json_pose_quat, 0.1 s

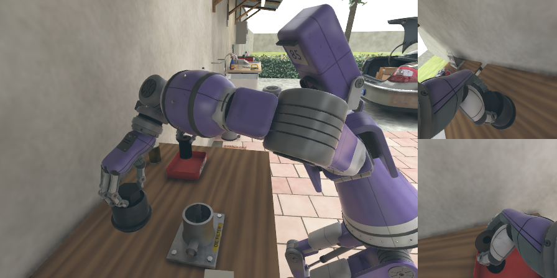R 644 -33 1018, 7 77 -63, 100 -9 0, 49, tips 15 13 124, 21 76 125, 4 78 126, -12 76 122. L 523 456 1125, 0 0 -100, -32 -95 0, 42, tips 15 -19 124, 21 -75 125, 4 -76 126, -13 -70 122. Base. Camera 211 748 1428, 34 -84 -42, -93 -37 -1
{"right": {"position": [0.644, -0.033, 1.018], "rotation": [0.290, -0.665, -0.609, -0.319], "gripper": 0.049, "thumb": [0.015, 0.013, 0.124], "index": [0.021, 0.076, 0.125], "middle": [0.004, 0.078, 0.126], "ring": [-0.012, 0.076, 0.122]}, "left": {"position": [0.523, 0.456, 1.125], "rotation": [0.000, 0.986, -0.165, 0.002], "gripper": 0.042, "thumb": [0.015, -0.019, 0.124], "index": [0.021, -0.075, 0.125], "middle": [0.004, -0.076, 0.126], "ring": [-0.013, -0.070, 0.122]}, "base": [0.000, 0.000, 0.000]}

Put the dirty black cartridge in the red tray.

{"right": {"position": [0.643, -0.033, 1.009], "rotation": [0.290, -0.666, -0.609, -0.319], "gripper": 0.034, "thumb": [0.016, 0.043, 0.117], "index": [0.020, 0.063, 0.122], "middle": [0.004, 0.065, 0.122], "ring": [-0.012, 0.073, 0.121]}, "left": {"gripper": 0.027, "thumb": [0.017, -0.041, 0.118], "index": [0.020, -0.060, 0.122], "middle": [0.005, -0.068, 0.124]}}
